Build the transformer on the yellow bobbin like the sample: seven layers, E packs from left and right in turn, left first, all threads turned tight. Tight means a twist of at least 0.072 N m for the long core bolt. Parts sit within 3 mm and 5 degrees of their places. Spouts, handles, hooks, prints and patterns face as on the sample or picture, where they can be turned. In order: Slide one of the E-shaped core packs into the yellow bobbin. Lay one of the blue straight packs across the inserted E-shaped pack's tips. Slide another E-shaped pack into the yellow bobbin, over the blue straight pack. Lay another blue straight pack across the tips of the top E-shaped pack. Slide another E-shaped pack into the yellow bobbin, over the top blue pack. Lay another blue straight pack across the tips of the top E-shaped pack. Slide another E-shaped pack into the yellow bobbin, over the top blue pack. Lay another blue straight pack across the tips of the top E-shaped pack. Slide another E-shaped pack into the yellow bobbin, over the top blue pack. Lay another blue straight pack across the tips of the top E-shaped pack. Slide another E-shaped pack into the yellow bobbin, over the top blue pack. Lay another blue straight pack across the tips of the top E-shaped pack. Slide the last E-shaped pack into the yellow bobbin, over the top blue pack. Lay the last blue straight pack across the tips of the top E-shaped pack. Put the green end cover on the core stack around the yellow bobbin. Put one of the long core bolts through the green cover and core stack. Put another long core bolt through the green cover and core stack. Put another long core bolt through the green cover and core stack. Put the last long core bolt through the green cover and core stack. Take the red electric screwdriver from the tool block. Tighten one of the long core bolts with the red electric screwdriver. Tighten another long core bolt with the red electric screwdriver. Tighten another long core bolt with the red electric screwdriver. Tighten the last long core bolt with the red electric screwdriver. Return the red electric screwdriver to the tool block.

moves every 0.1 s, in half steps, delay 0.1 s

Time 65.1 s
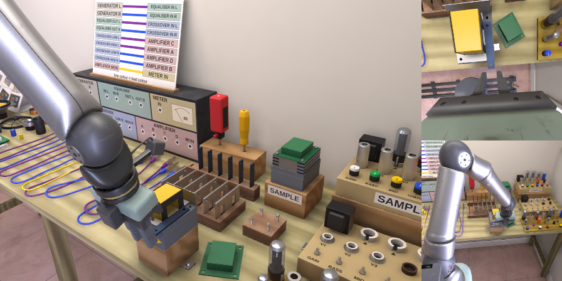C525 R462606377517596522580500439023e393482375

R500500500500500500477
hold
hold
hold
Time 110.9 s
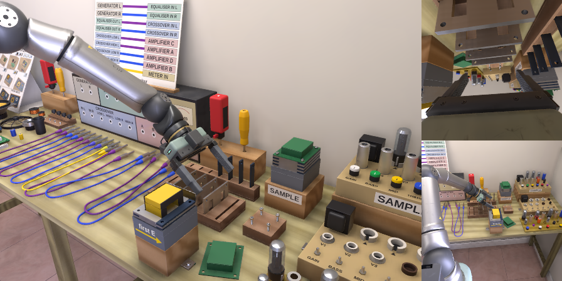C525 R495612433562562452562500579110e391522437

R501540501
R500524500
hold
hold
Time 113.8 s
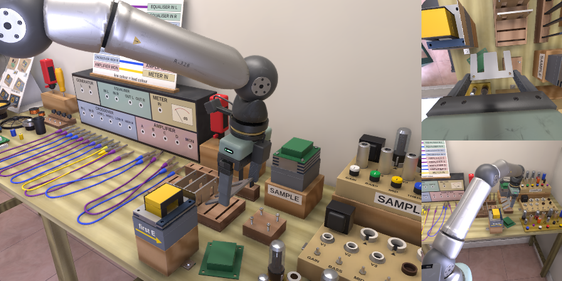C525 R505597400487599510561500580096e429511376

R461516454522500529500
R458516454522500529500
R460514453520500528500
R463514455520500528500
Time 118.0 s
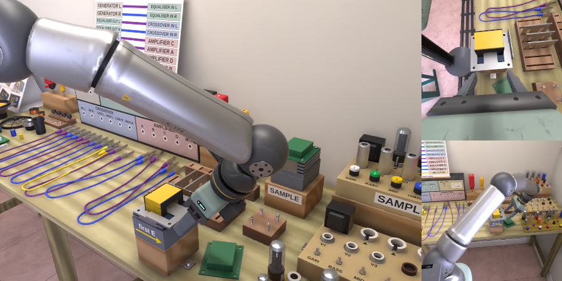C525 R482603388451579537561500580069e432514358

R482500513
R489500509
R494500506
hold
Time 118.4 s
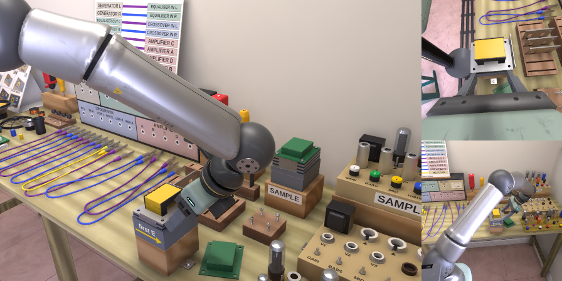C525 R478603391451579537561500580069e430511359

hold
hold
R515482490496500493500
R532464484491500486500
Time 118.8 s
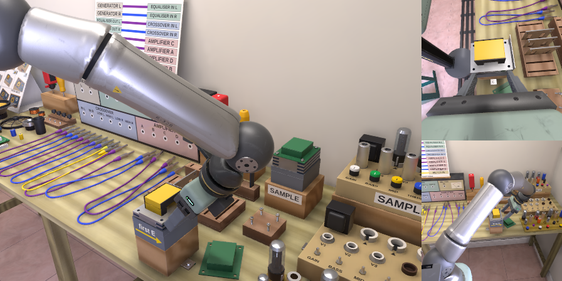C525 R479602391453580536561500580069e429510360

R535464504484500479500
R533472529478500473500
R530476546478500471500
R528478549478500471462
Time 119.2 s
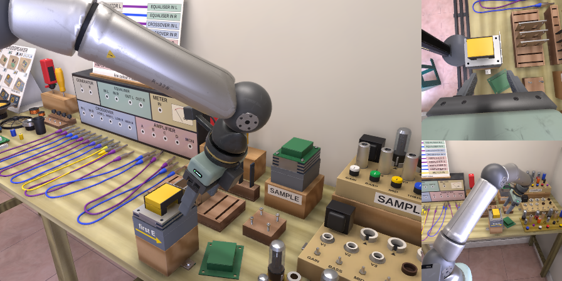C525 R486596394466591525561500580069e425505364

R528480552478500471500
R528480555478500471500
R525482555478500471500
R519484558478500471500
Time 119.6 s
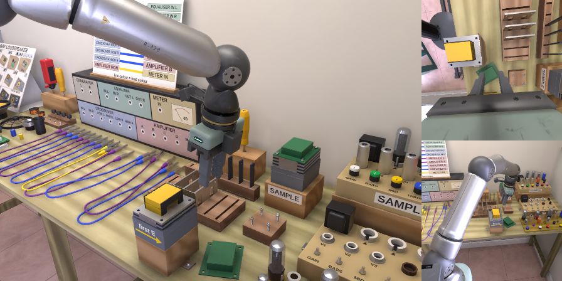C525 R492591406488599509561500579031e419500375

R508488564478500471500
R500494572478500471500
R488500578478500471500e457494576
R480506584477500472500
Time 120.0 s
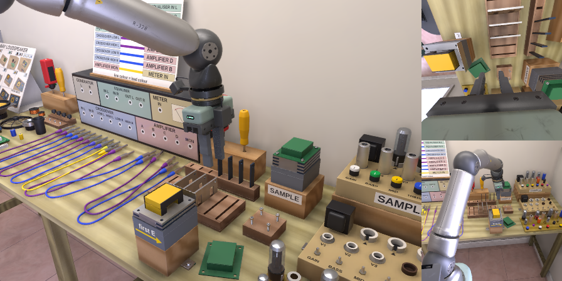C525 R493589423513599491561500580031e410497393

R477508587477500472500
R477508587478500471500
R476506588478500471500
R476506588478500471500
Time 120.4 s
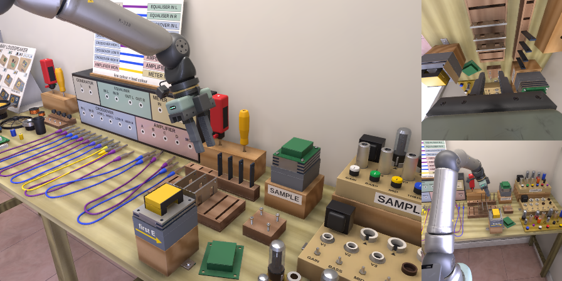C525 R488591440531592476561500580031e403499406

R481510582477500469500
R488514575477500469500
R504524562478500471500
R519532549478500471500
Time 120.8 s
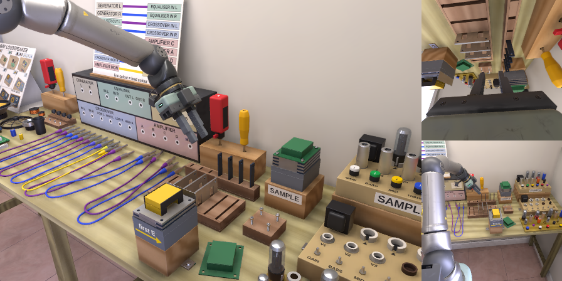C525 R485593458551577461561500580031e394508424

R532540539478500471500
R536544532478500473500
R537542519483500478500
R534538508488498483500
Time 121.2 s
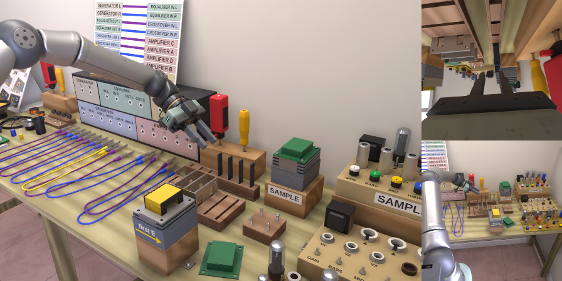C525 R493603466566555449561500579031e394533441

R530532498
R525528491499500499500
R515516493
hold
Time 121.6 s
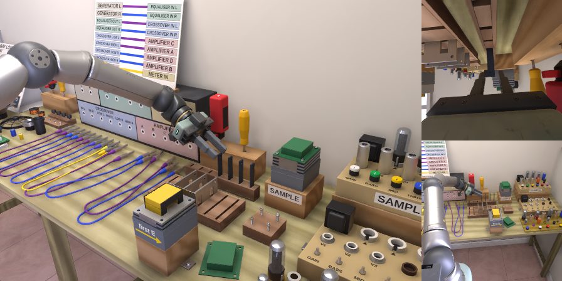C525 R499609465568552448561500579031e397540442

R500500500
hold
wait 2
R500500500500500500470
hold
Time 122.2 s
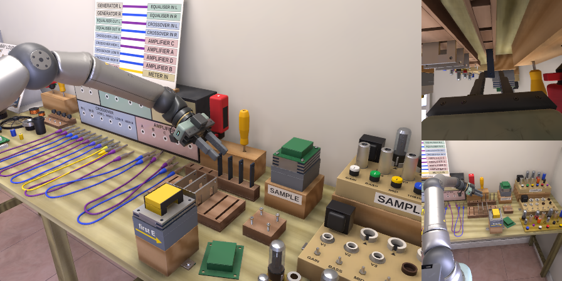C525 R499609465568552448561500580031e397540442

hold
hold
R499484499
R499460499
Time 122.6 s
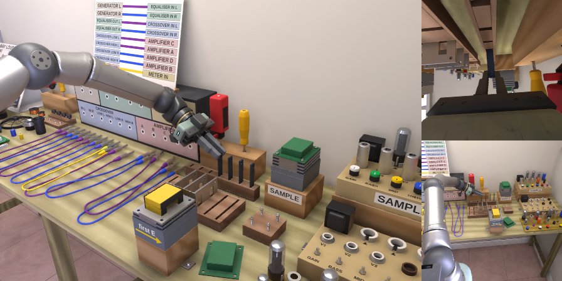C525 R499609465568552448561500580015e397539442

R497434497503502500500
R493416493507506501500
R487420485514510503500
R480440475523516502500
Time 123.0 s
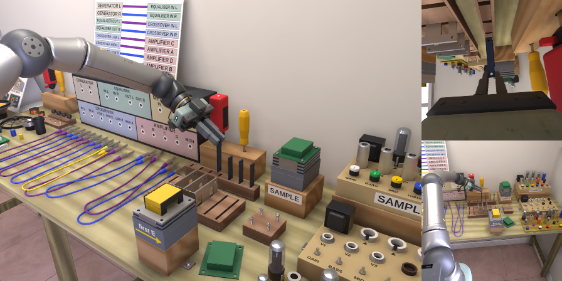C525 R498596465567553448562498578015e396531439

R475460471527520504500
R474476469527522504500
R473490468528522505500
R473498468530520504500
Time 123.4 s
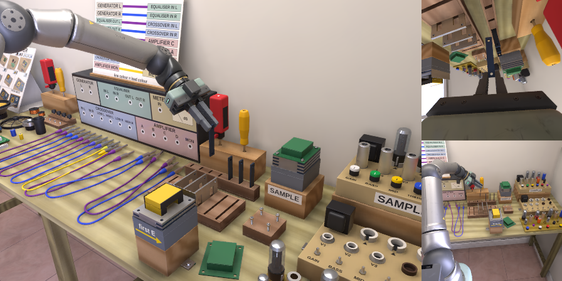C525 R493586458558565451573486567015e393517432

R471498467530520504500
R473498468528522505500
R473498468528522505500
R473498468528520505500
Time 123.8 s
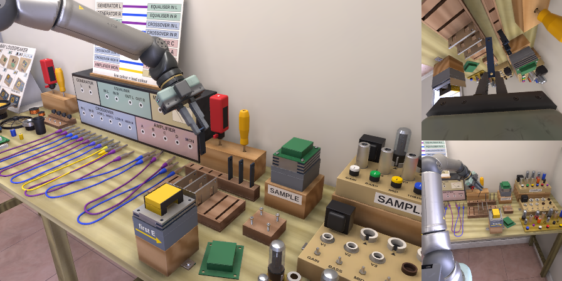C525 R486585451549577459583474550015e391506424

R473498468530520504500
R474498469530522504500
R474498469528522505500
R474496469528520505500
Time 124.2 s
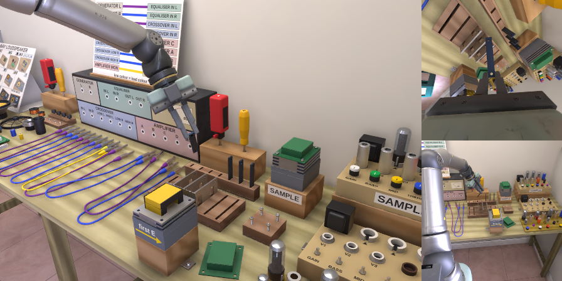C525 R480585443540587472591467526015e388495412

R474498466528520505500
R471500464527520504500
R471504461528520502500
R471506455530520504500
